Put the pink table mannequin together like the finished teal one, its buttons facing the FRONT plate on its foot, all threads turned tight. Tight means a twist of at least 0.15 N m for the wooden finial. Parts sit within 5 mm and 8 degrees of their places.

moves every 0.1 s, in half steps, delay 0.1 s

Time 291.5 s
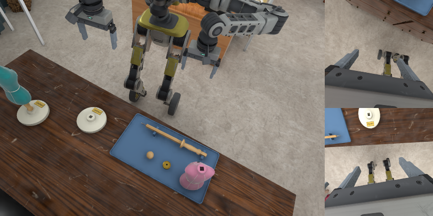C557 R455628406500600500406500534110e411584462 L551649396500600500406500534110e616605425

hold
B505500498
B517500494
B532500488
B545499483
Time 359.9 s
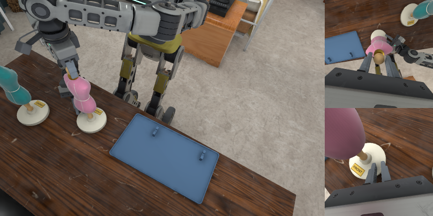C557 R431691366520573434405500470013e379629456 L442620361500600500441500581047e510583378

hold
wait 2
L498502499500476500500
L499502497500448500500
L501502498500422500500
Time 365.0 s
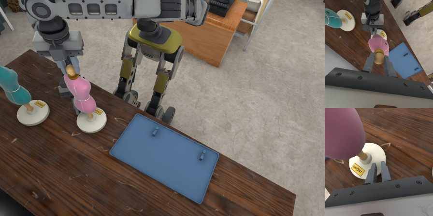C557 R431691366520573435405500470013e379629456 L442620361500600500600500503027e510574383

L498502499500612500500
L499502497500612500500
L499502497502612501500
L499502497502612501500
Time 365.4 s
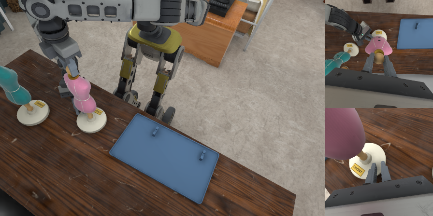C557 R431691366520573434405500470013e379629456 L442620361500600500568500427027e510576381

L498502499500612500500
L498502499502612501500
L499502497502612501500
L501502498502612501500
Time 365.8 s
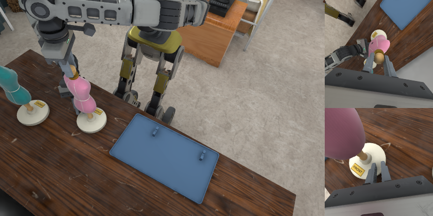C557 R431691366520573434405500470013e379629456 L442620361500600500490500401027e510578380

L501502498500612500500
L498502499500612500500
L498502499500612500500
L498502499500612500500e500502500
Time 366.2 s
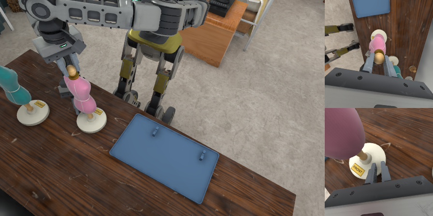C557 R431691366520573434405500470013e379629456 L442620361500600500419500442027e510581379

L499502497500612500500
L499502497500612500500
L499502497500612500500
L499502497500608500500
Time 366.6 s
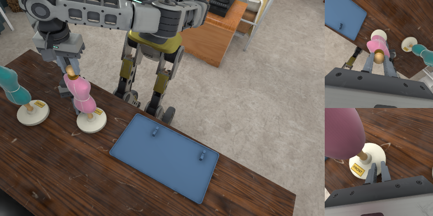C557 R431691366520573434405500470013e379629456 L442620361500600500401500512027e510582378

L499502497500588500500
L498502499500564500500
L498502499500534500500
hold
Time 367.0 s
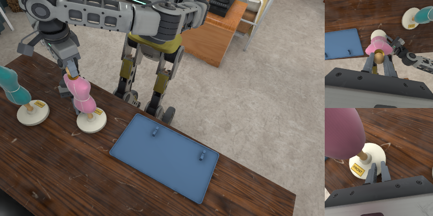C557 R431691366520573434405500470013e379629456 L442620361500600500433500575027e510583378

L499502497500502500500
hold
hold
L499502497500500500519
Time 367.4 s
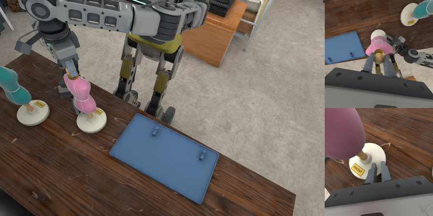C557 R431691366520573434405500470013e379629456 L442620361500600500441500581027e510583378

hold
hold
hold
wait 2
L498502499500472500500
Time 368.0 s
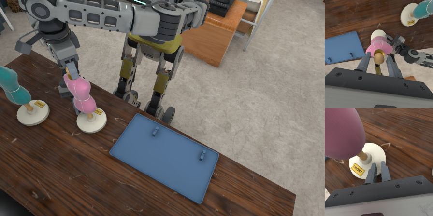C557 R431691365520573434405500470013e379629456 L442620361500600500441500581046e510584378

L499502497503442499500
L499502497503416499500
L498502499500396500500
L498500499500388500500
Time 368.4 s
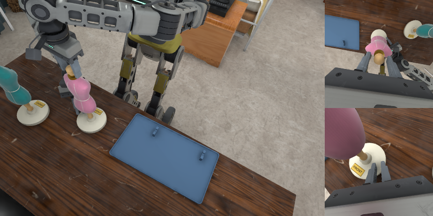C557 R431691365520573434404500470013e379629456 L442621361500600501415500552046e510583378

L501500498500386500500e502486504
L499500497500384500500
L499502497500384500500
L499502497501386498500
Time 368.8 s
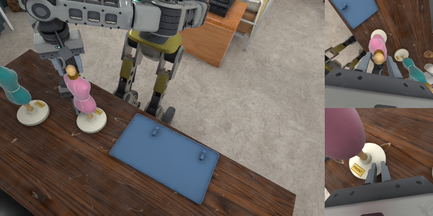C557 R431691365520573434404500470013e379629456 L442620361500600500409500459046e511581379

L499500497501386498500
L498500499500386500500
L499502497500386500500
L499502497500384500500
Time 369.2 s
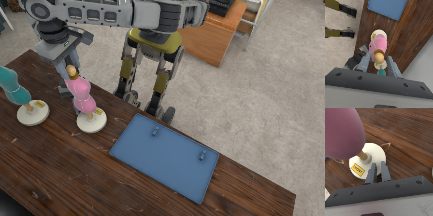C557 R431691365520573434404500470013e379629456 L442620361500600500472500404046e510579380

L499502497500384500500e502484508
L500502500500386500500
L498500499500386500500
L499500497500386500500
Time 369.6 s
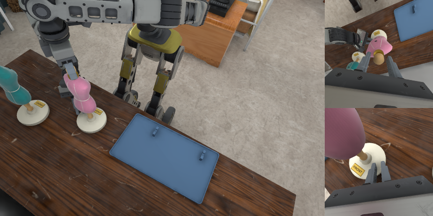C557 R431691365520573434404500470013e379629456 L442620361500600500555500417046e511577381

L499502497500386500500
L499502497500384500500
L498502499501388498500
L498502499501408498500
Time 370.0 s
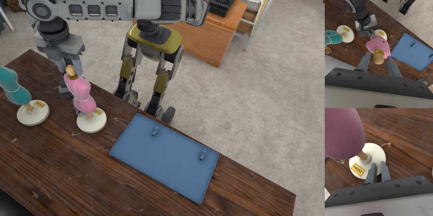C557 R431691365520573434404500470013e379629456 L442620361500600500598500478046e511574382

L498502499500430500500
L499500497500460500500
hold
hold
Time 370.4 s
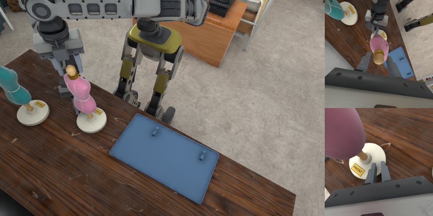C557 R431691365520573434404500470013e379629456 L442620361500600500595500532046e510573383

hold
L499502497500500500460
L499502497500500500460
L501502498500500500466
hold
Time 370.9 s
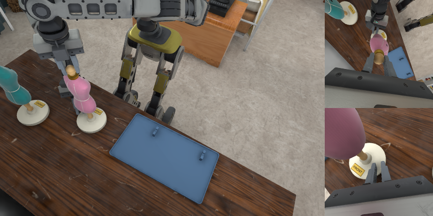C557 R431691365520573434404500470013e379629456 L442620361500600500595500532027e510573383

hold
L498502499
hold
hold
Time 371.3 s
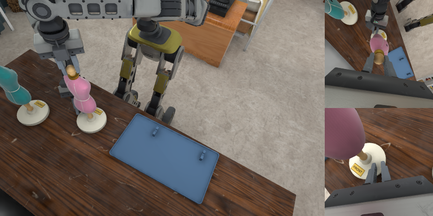C557 R431691365520573434404500470013e379629456 L442620361500600500595500532027e510573383

hold
L499502497502534501500
L499502497502570501500
L498502499500592500500e500504496
L498502499500606500500
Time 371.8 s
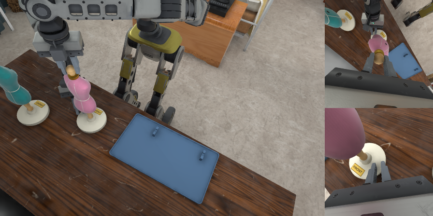C557 R431691365520573435404500470013e379629456 L442620361500600500600500506027e510574382

L498502499500614500500
L499502497502614501500
L499502497502614501500
L499502497502616501500
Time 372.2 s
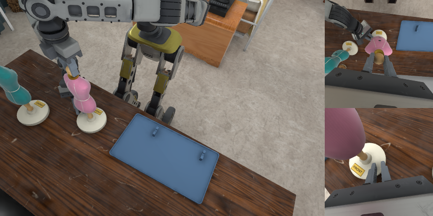C557 R431691365520573434405500470013e379629456 L442620361500600500572500431027e510576381

L499502497502616501500
L500502500502614501500
L500502500502614501500
L498502499500614500500
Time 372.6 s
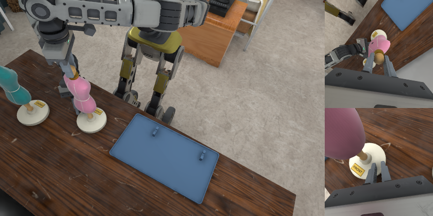C557 R431691365520573435405500470013e379629456 L442620361500600500493500400027e511579380

L499502497500614500500e498504499
L499502497500612500500
L499502497500598500500
L499502497500580500500
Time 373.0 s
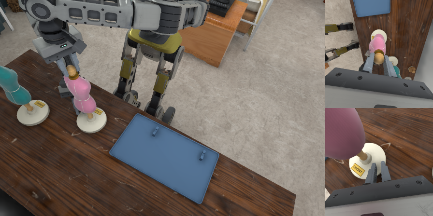C557 R431691365520573434404500470013e379629456 L442620361500600500420500440027e511580379

L498502499500572500500
L498502499500572500500
L499502497500572500500
L499502497502572501500
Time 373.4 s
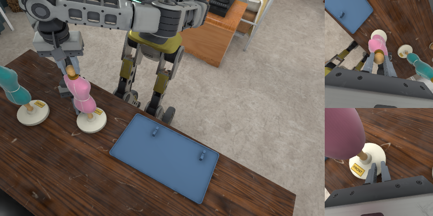C557 R431691365520573434404500470013e379629456 L442620361500600500401500486027e510582378

L499502497502572501500
L499502497500574500500
L500502500500574500500
L500502500500570500500
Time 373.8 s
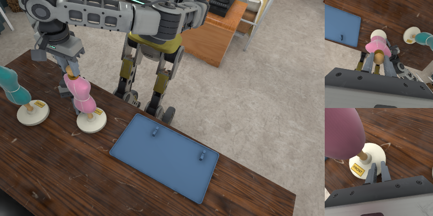C557 R431691365520573434405500470013e379629456 L442620361499600500411499545028e510583378

L499502497500552500500
L499502497500530500500
L498502499500514500500
hold
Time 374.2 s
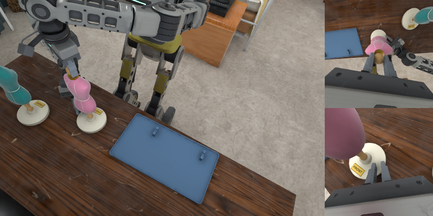C557 R431691365520573434405500470013e379629456 L442620361500600500434500575027e510584378

hold
hold
R499506502501500498500 L499502497500504500529
R498496503500500500500
R497484508
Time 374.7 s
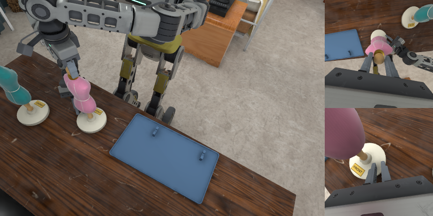C557 R431691366521573434405500470013e379629457 L442621361500600500436500577050e510584378

R498472511 L500500500500500500500
R497470512
R494474513 L500500500
R497484508
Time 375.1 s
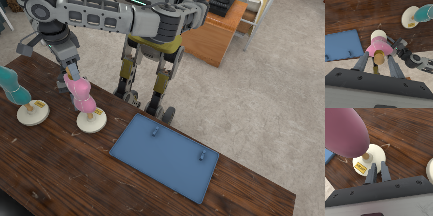C557 R430685368520573434404500470013e377626459 L442621361500600500436500577055e510584378

hold
hold
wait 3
L501500503
hold
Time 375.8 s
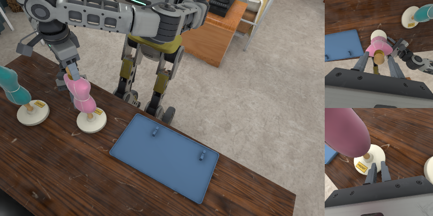C557 R430684369520573434404500470013e376625460 L442621361500600500436500577055e510584378

hold
hold
R495482516500500500540 L500472500500500500540
R488462533500500500540 L502444501500500500540
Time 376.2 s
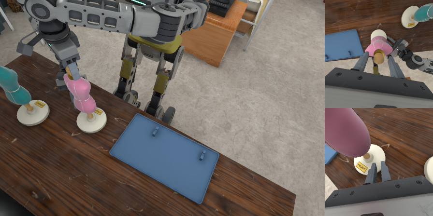C557 R430684369520573434404500470013e376625460 L442621361500600500436500577055e510584377

R486450544500500500540 L512430510500502500537
R487450546500500500540 L527432517
R488456540500500500539 L548448529e554458494
R491464532 L568466542e582458484
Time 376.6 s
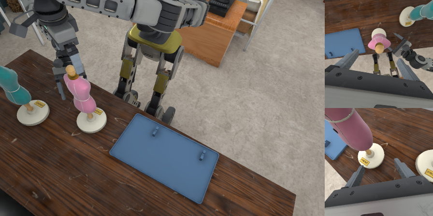C557 R428674377520573434404500470093e373620469 L445607363500600500437499577110e511577380

R495480518 L578478548e592462486
L577486550e588468492
L566494542e573480494
L550498532e553492496
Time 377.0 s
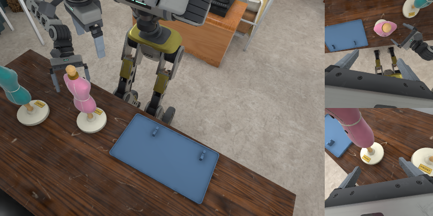C557 R426670382520573434405500470110e371617474 L461601373499600500437500577110e529569378

L527498517
hold
hold
hold
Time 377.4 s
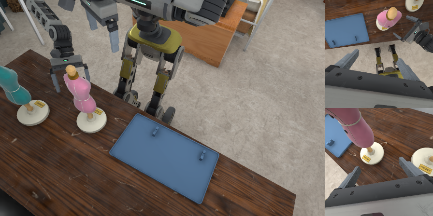C557 R426670382520573435404500470110e371617474 L468601377499600500437500577110e537568377

hold
hold
hold
hold
